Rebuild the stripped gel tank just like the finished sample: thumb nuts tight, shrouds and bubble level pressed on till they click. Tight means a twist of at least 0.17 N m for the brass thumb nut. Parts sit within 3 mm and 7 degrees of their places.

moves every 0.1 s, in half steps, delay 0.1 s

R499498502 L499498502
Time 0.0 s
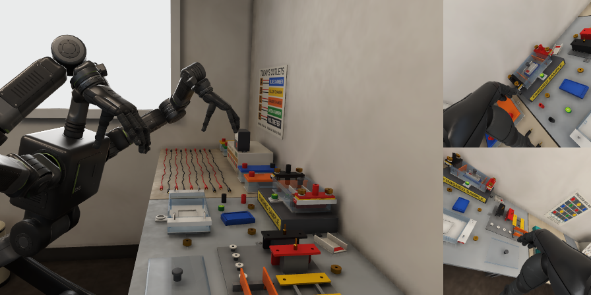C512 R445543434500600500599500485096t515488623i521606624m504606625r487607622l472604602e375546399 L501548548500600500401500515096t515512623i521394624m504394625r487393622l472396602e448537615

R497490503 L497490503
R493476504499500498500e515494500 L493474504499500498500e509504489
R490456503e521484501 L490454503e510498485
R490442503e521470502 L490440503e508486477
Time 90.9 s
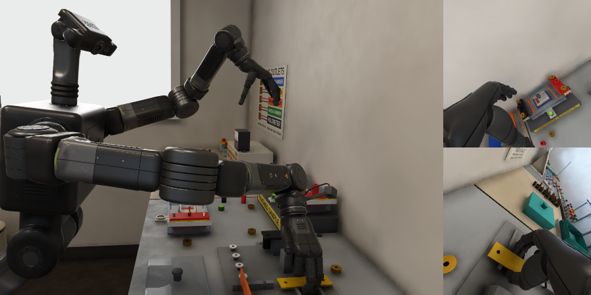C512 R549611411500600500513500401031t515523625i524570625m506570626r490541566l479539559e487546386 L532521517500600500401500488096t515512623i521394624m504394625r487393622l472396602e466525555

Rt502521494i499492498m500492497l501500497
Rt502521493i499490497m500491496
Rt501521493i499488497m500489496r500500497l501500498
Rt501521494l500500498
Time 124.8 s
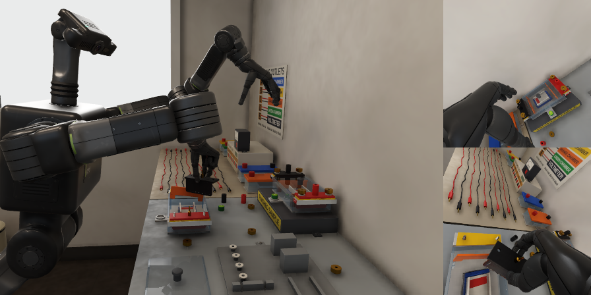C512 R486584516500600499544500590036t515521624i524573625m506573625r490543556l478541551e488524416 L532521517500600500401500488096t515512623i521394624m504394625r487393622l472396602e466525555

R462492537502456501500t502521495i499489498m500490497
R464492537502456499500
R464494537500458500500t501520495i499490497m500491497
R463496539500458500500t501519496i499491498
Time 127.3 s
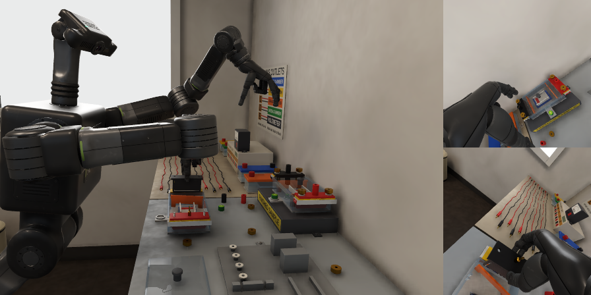C512 R473589532500600500487500599036t515521624i524572625m506573625r490543556l478541551e487536431 L532522518500600500401500488096t515511623i524397625m506395625r490460567l479461561e466525556

R506442440m499489496 L458574543500508500500t500487500i500511500m500512500l500500499e454544583
R513454411t502522494 L454580546500510500500t500488500i500512500m500512500e453554577
R517474394 L454586544500510500500t500487500i500513500m500512500e449564572
R519488387t502520495i498489497m500490497 L456582543500510500500t500487500i500512500m500512500
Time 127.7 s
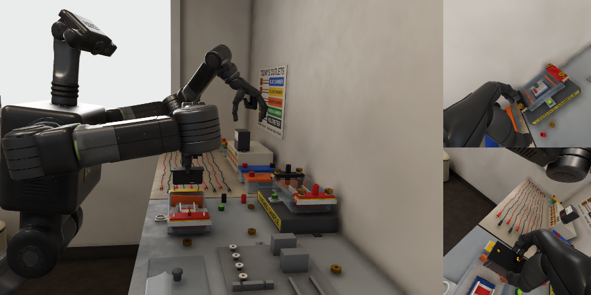C512 R474578520500600500487500599036t515521624i524572625m506573625r490543556l478541551e489531421 L524537527500600500400500494064t515494624i524416625m506413625r490460566l479461560e458532571

R518494385t502521495 L454584546501510502500t500488500i500512500m500512500
R517494388t502522495 L453584548501510502500t500490500i500512500m500512500
R517494388t502524494i499488498m500489497e487506392 L454584550500510500500t500491500i500512500m500512500
R517494388t503526493i499487497m499488496e479504394 L456578545500508500500t500491500i500505500m500512500
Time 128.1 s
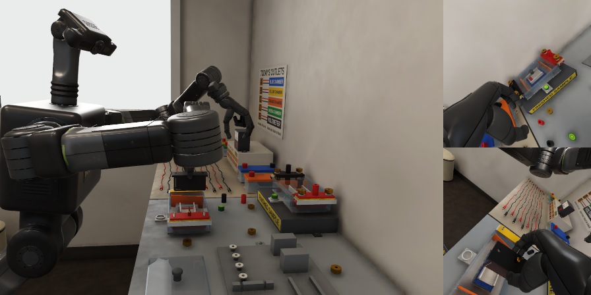C512 R478577498500600500487500599036t514521624i523572625m506573625r490543556l478541551e489532399 L516554536500600500400500500036t515480624i524432625m506427625r490460566l479461560e446544584

R517494388t503527493 L459572540500508500500t500490500i500504500m500505500
R516494390t503526493 L464556526500512500500t500497500m500505500
R516496398t503525493i499488497 L469538507500522500500t500496500
R514496413t502524494m500489497 L472524489501530502500t500496499i500503499m500503499
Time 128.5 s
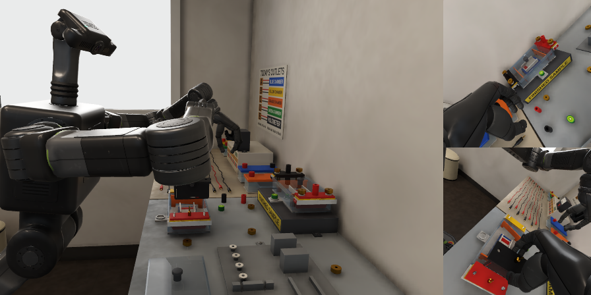C512 R481576480500600500487500599036t515521624i524572625m506572625r490543556l478541551e484534379 L509566543501600500400501506021t515471624i524437626m506435625r490460566l479461560e432551592

R512496430 L470520481501536502500t501484495i499508497m500508496r500500498l500499498
R506498453 L468520480500540500500t500498500i500501500m500501500r499500500l501500500
R503496474t502523494i498489498m500490497 L466520480500542500500t501491498i499504499m500504499r500500498l500500499
Re496492495 L466520480500542500500t499507502i500495501m500496502r500500501l500500501
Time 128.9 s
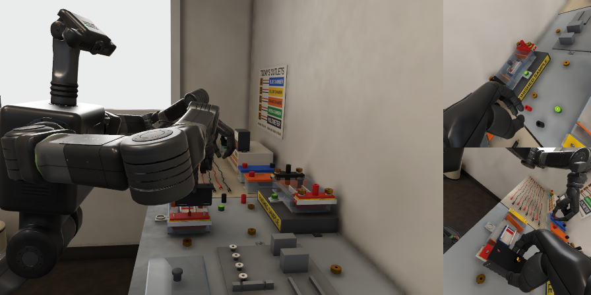C512 R483576466500600500487500599036t515521624i524572625m506573625r490543556l478541551e478537366 L503571540500600500404500528005t516462622i523442624m506442623r490460565l479461558e426553595

Rt502522495 L468522480498540501500i500497501
R498498501 L468522480498540501500
R498498501499500498500t502521495 L467520478500540500500t500503501
Ri499489498 L465520478500542500500
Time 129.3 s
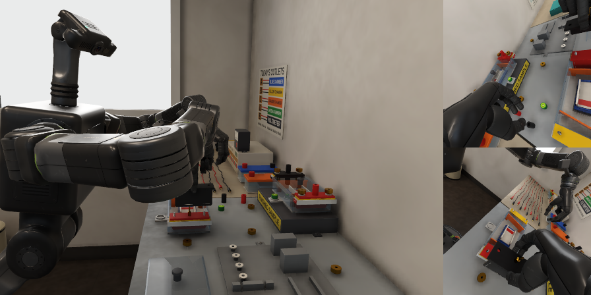C512 R483576465500600500487500599036t515521624i523572625m506573625r490543556l478541551e477536365 L496576536500600500417500556015t515468624i523438625m506438625r490460566l478461559e421555597

Rm499491497 L465522478500542500500
L466522480500542500500
L468522480500540500500
Rt502520496i500490498 L468522480500540500500
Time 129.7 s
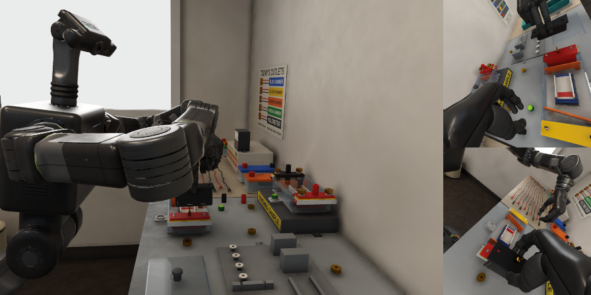C512 R483576465500600500487501599036t515521624i523572626m506573625r490543556l478541551e477536365 L490581533500600500436500577016t515469624i523438625m506438625r490460566l478461559e418557597

L467522478500540500500
L465522478500542500500
Rt501519496m500492498 L465520478500542500500
Ri499491498 L466522480501542502500
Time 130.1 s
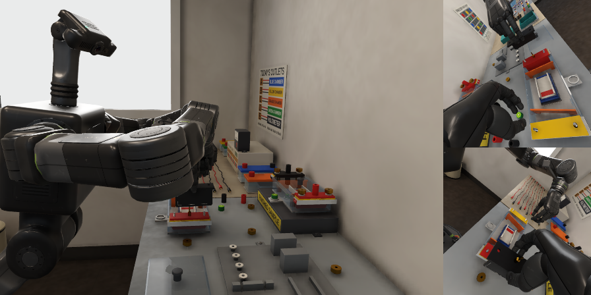C512 R483576465500600500487501599037t515521625i524572626m506573625r490543556l478541551e477536365 L484585529501600500459500591016t515469624i523438625m506438625r490460566l478461559e418559597

Rt501518496 L468522480500540500500
Rt501517496m500492498 L468524480500540500500
Rt502516497i499492498m500493498 L468526480500538500500
L470530481501536502500
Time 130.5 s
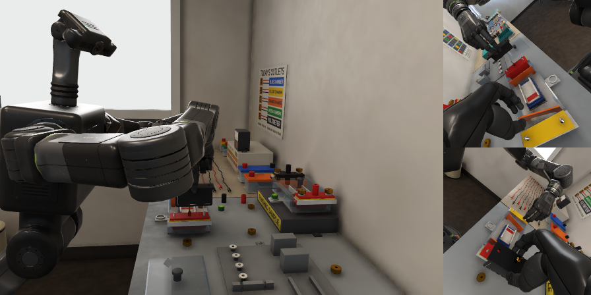C512 R484576465500600500487501599037t514521625i524572625m506573625r490543556l478541551e477536365 L478590525501600500485500599016t515469624i523438625m506438625r490460566l478461559e419561596

L475534484501530502500
Rt502518496i499491498m500492498 L482536488500522500500
Rt502520495i499490498m500491497 L490536494
L495528497
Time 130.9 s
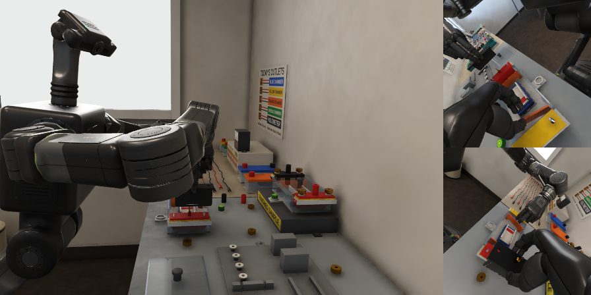C512 R484576465500600500487500599037t515520625i524572625m506573625r490543556l478541551e477536365 L474597523500600500504500600016t515469624i523438625m506438625r490460566l478461559e421565595

hold
Rt502521495 L498502499
Ri498489498m499490497
Rt502522495
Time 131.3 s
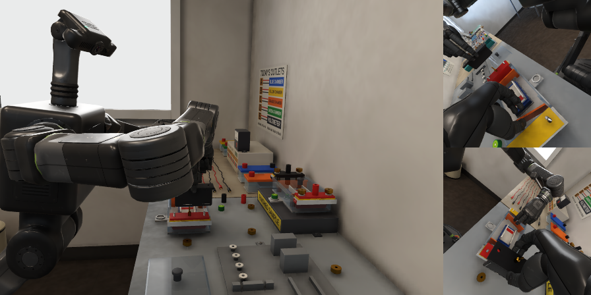C512 R483576465500600500487501599036t515521625i524572625m507573625r490543556l478541551e477536365 L473600523500600500504500600016t515469624i523438625m506438625r490460566l478461559e420566595

hold
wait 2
Rt502520495m500491497 L497496497
hold
hold
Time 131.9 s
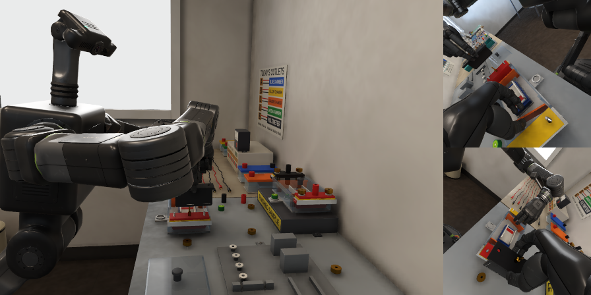C512 R483576465500600500487501599036t515521625i523572625m506573625r490543556l478541551e477536365 L473600523500600500504500600016t515469624i523438625m506438625r490460566l478461559e420566595

hold
L500504500
L500510500501496502500
L499514496501494502500
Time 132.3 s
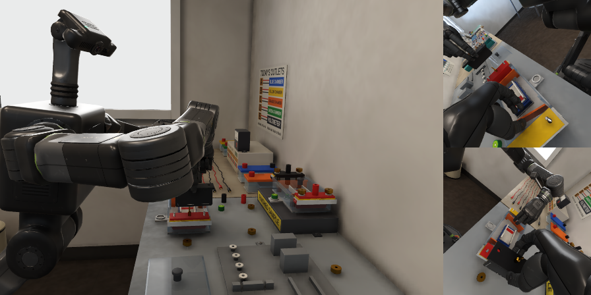C512 R484576465500600500487500599037t515521625i523572625m506573625r490543556l478541551e477536365 L473600523500600500504500600016t515469624i523438625m506438625r490460566l478461559e420566595

L498514492500490500500
L497512490500490500500
L497510490500490500500
L500508492502492499500
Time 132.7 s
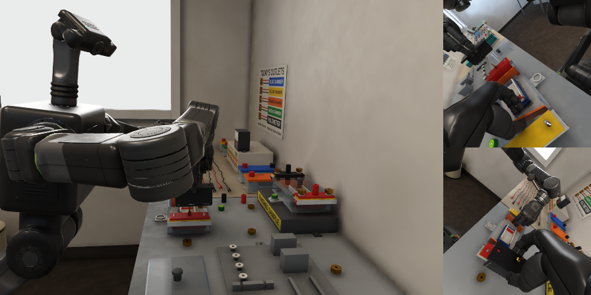C512 R483576465500600500487501599037t515521625i523572625m506573625r490543556l478541551e477536365 L473603521499600500498500600016t515469624i523438625m506438625r490460566l478461559e419567595

L500506494
hold
hold
hold
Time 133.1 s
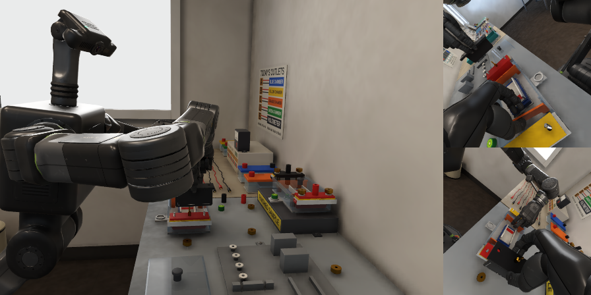C512 R484576465500600500487500599037t515521625i523572625m506573625r490543556l478541551e477536365 L474605521499600501495499600016t515469624i523438625m506438625r490460566l478461559e419567595

hold
L498498501t500495500i500505500m500504500
L497498505
Lt500495500i500506500m500505500
Lt500495500i500506500m500505500
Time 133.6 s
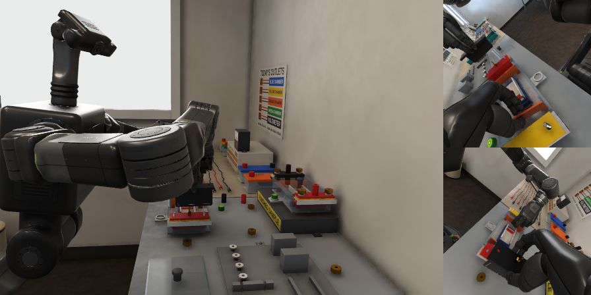C512 R484576465500600500487500599037t515521625i523572625m506573625r490543556l478541551e477536365 L474605521500600501495499600008t515465624i523442626m506441625r490460566l478461559e418567595

Lt500496500i500506500m500505500
Lt500496500i500506500m500505500
Rt501521495 Lt500499500i500502499m500503500
Lt500494498i499503498m500501499
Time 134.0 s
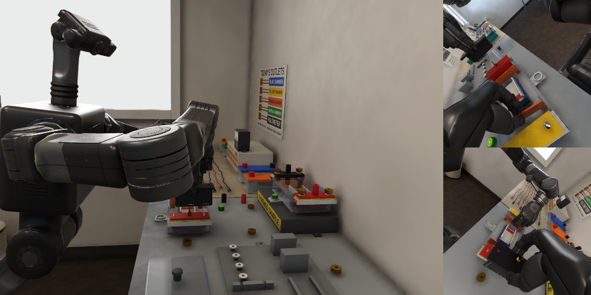C512 R483576465500600500487500599037t515521625i523572625m506573625r490543556l478541551e477536365 L474605521500600501495499600001t515463625i524447627m506446626r490460566l478461559e418567595

Lt501489496i498505497m500502498r500500497l501500498
L498494499t502485495i499504498m500503498
L498486499i499503498m500503498r500500497l501500497
L498476499t502487495i500503498r500500497
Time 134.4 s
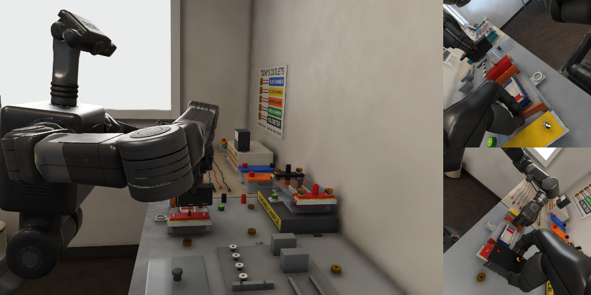C512 R484576465500600500487501599036t514521624i523572625m506573625r490543556l478541551e477536365 L473604521499600501495499600000t515463625i523449626m506447625r490460564l479461558e418567595

L499468498i499503498r500500497l501500498
L499462498i499503498r500500497l500500498
L499460498e507482502
L498464499t502487496i499503498r500500497l500500498
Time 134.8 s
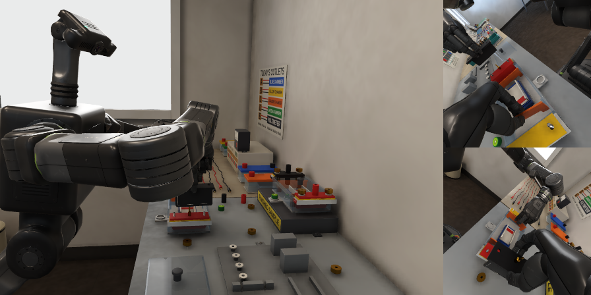C512 R483576465500600500487501599036t514521624i523572625m506573625r490543556l478541551e477536365 L474599522500600501495499600000t515463624i523449626m506447625r490460561l479461555e419566595

L498472499
L498484494500494500500i500503498r500499497l500499498
L501494489502482501500
L501498487504480501500
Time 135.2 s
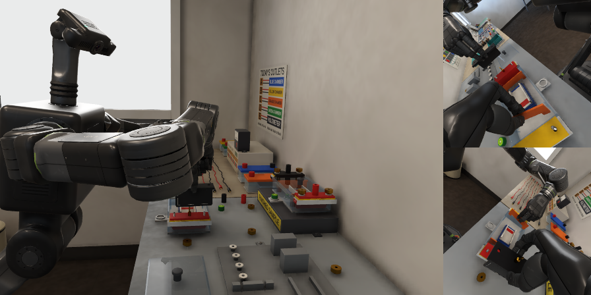C512 R483576465500600500487501599036t514521624i523572625m506573625r490543556l478541551e477535365 L474594521499600501492499600000t514462624i523450626m506446625r490460558l479460553e420563595

L500498492504486501500i499502498r499499499l500499499
hold
hold
Lt503487496i500502498r500498499l500499499
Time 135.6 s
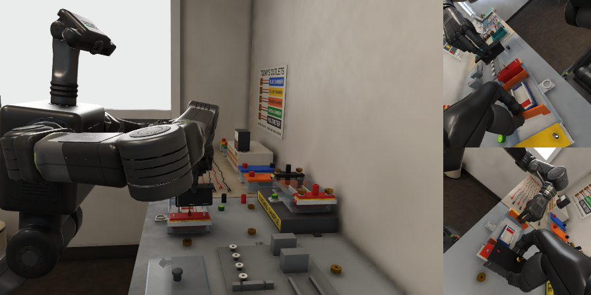C512 R483576465500600500487501599036t514521624i523572625m506573625r490543556l478541551e477535365 L474594520499600503484497599000t514462624i523450626m506446625r490459557l478459552e420563595

L498498499498500499500
L498498501493492498500
L496498501489484497500
L496498501486478495500
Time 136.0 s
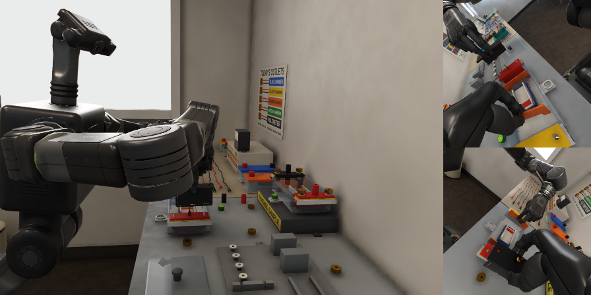C512 R484576465500600500487500599036t514521624i523572625m506573625r490543556l478541551e477535365 L474594520499600500481500598000t514462624i524450626m506446625r490457556l478458551e419563596

L496498501486480495500
L498498501491486496500
hold
hold
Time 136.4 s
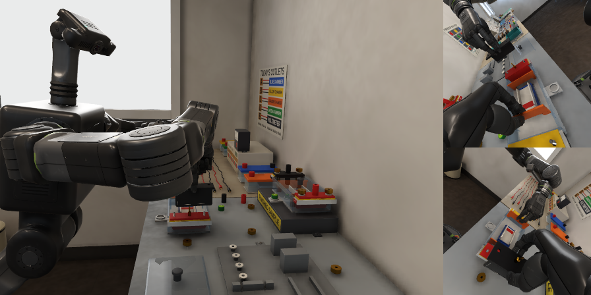C512 R483576465500600500487501599036t514521624i523572625m506573625r490543556l478541551e477535365 L474594520502600493470508595000t514462624i524450626m506446625r490457556l478458551e412561598

hold
L497500497500498500500
L497502497502496499500t504487495i499502498
L497504497
L499504498
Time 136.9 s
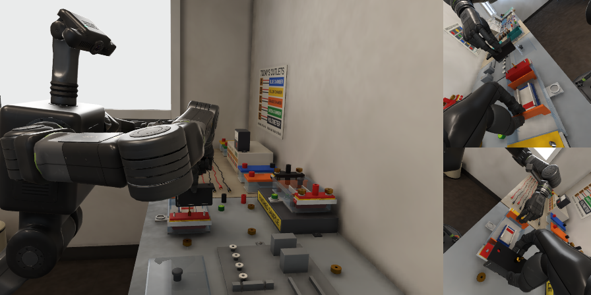C512 R483576465500600500487501599036t514521624i523572625m506573625r490543556l478541551e477535365 L474595520502600493469508595000t514462624i524450626m506446625r490457556l478458551e411561598

L499506498
L499508498
L498510499
L498514499
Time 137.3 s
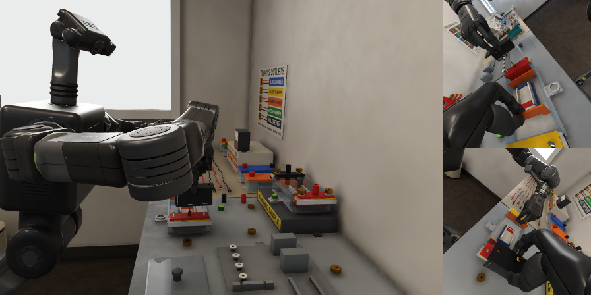C512 R483576465500600500487501599036t514521624i523572625m506573625r490543556l478541551e477535365 L474596520502600493468507595000t515462624i523450626m506446625r490457556l478458551e411561598

L498522499
L499528498
L499530498
L499528498
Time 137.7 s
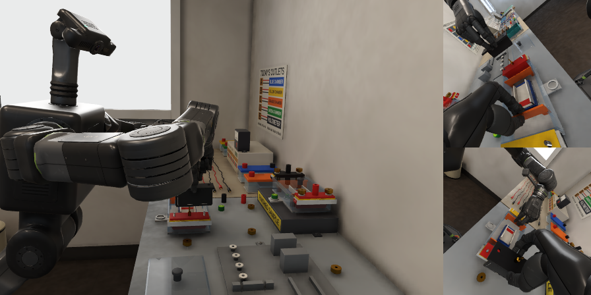C512 R483576465500600500487501599036t514521624i523572625m506573625r490543556l478541551e477535365 L474600520503600493468507595000t515462624i523450626m506446625r490457556l478458551e411562598

L498518499
L498508499
hold
Rt502520496i500490498m499491498
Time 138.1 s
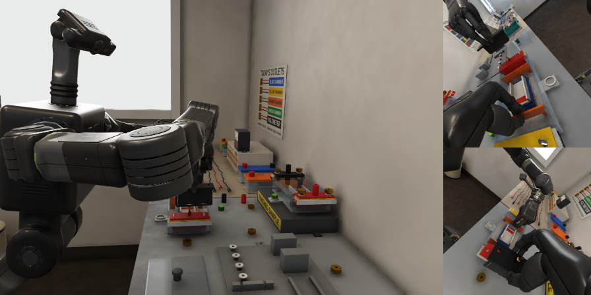C512 R483576465500600500487501599036t514521624i523572625m506573625r490543556l478541551e477535365 L474605520502600493468507595000t515462624i523450626m506446625r490457556l478458551e410564598

Lt505487496i500502498
Lt502493498i500501499m500502499
Lt499500500i500499500m500501500
Rt502517496i499491498m500492498 Lt500501500m500499500
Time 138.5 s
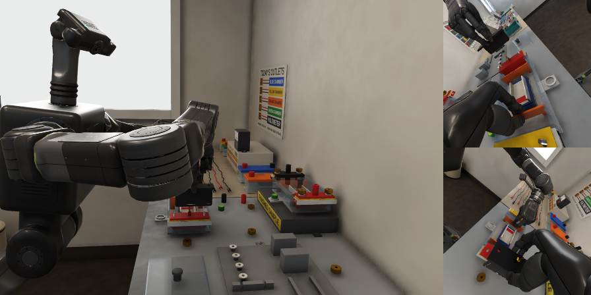C512 R483576465500600500487501599037t514521625i524572625m506573625r490543556l478541551e477535365 L474605520503600493468507595000t515462624i524450626m506446625r490457556l478458551e410564598

Rt502515497i499492498m500493498 Lt500501500i500498501m500498500
Rt502514497i499493498m500494498 Lt501501500i500496501m500497500
Lt501502500i500495501m500496500
Rt501516497i499492498m500493498 Lt501506499i501487500m500494500r500502504l501502502
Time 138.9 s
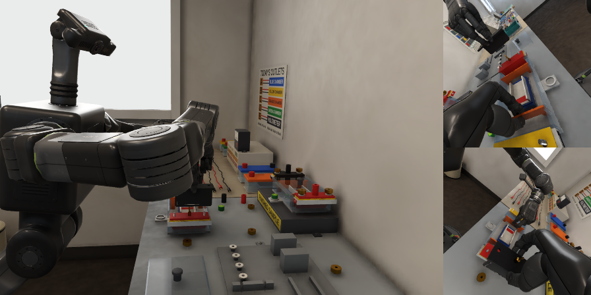C512 R483576465500600500487501599037t515520625i524572625m506573625r490543556l478541551e477535365 L474605520503600493468507595004t514465625i523449626m506444625r490457556l478458551e410564598

Rt501521495i499490498m500491497 Li501486498r500501504l500501502
Rt502525493i499488497m500489496 Lt500503500i501488499r500502507l500501504
Ri499487497 Lt500499500i500496499l500501503
R496500516m499488496 L498490499i500501501r500500504l501503504
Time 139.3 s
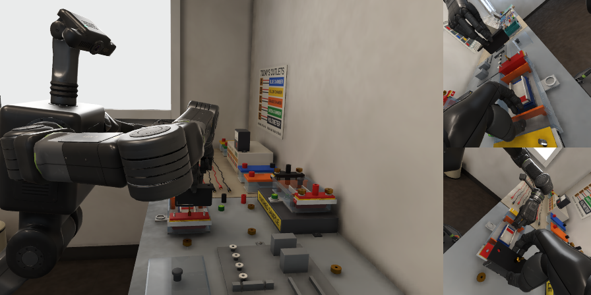C512 R483576465500600500487501599036t514521625i524572625m506573625r490543556l478541551e477535365 L474605520503600493468507595018t515470624i524437625m506438625r490459560l478459553e410564598

R490502546m499488497 L498476499t500498500r500500502l501502503
R484506579 L499462502r500500502l501501503
R480506603500500500500 L500454508500498500500
R479508612e540486609 L504450528501490502500r500500502
